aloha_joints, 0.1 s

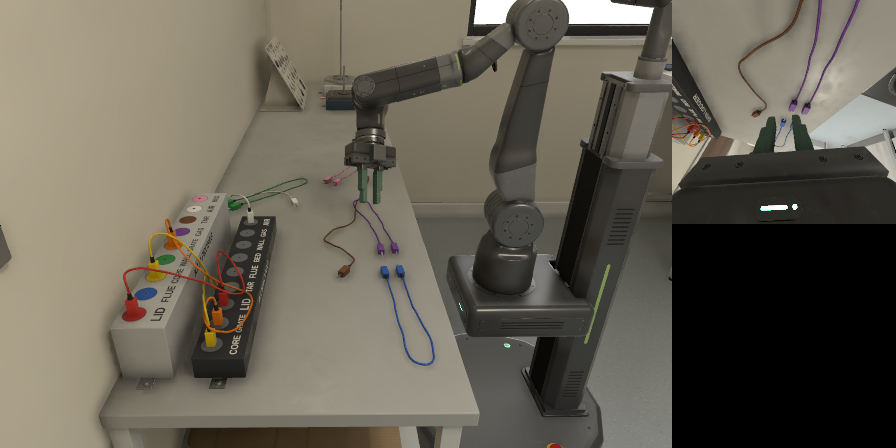R joints 5 10 96 34 79 53, 407 38 100, 2 55 -83, -91 -33 -24, 23. Torso joints 253. Base. Camera 494 1053 567, -1 -89 -46, -100 1 0
[0.092, 0.170, 1.670, 0.599, 1.375, 0.927, 0.21, 0.253, 0.000, 0.000, 0.000]

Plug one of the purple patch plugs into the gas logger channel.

[0.134, 0.168, 1.702, 0.657, 1.420, 1.004, 0.21, 0.253, 0.000, 0.000, 0.000]
